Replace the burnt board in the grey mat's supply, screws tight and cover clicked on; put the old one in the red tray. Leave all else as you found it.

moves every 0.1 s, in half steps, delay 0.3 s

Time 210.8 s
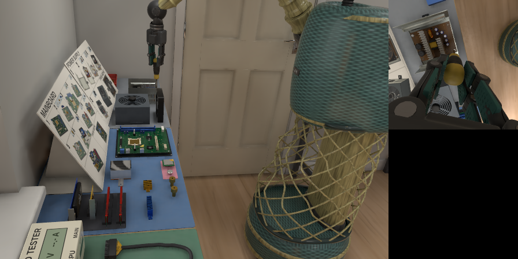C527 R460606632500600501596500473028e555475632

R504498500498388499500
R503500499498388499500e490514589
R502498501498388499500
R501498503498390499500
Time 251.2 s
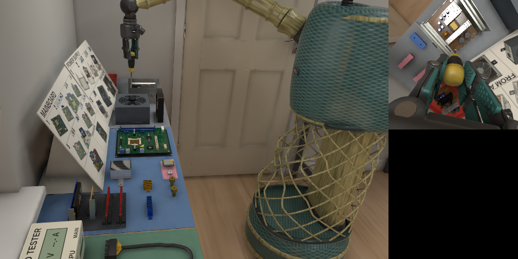C527 R427605651500600500429500430028e532518701

R498516495e495516502
R497518497e496510498
R499514497500498500500
R501510498
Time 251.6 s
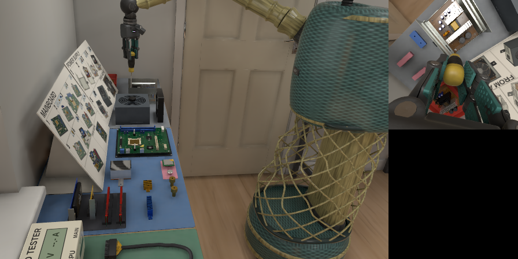C527 R427605651500600500429500429028e532519701

R503510499499508502500
R503510499499544502500
R503510497500582500500
R505510493500602500500e501480481
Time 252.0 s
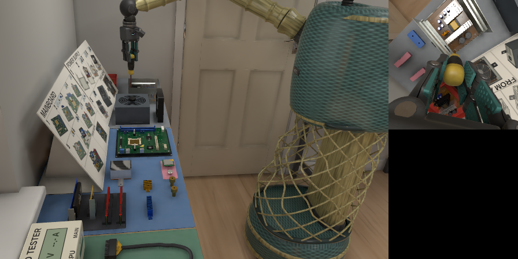C527 R427608650500600501430501429028e531521701

R505510493500606500500e503480482
R502510494500608500500e501478477
R500510494500610500500e501478472
R500510494500608500500
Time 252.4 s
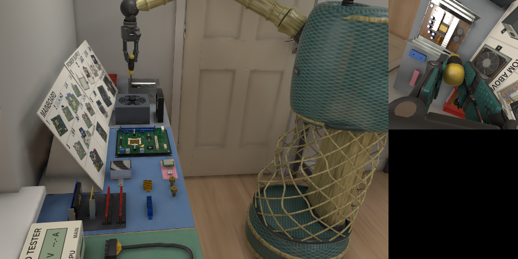C527 R427608650500600500404500473028e532516698

R500510494500608500500
R498510495500610500500
R498510495501612498500e496482457
R497510497501614498500e496486457
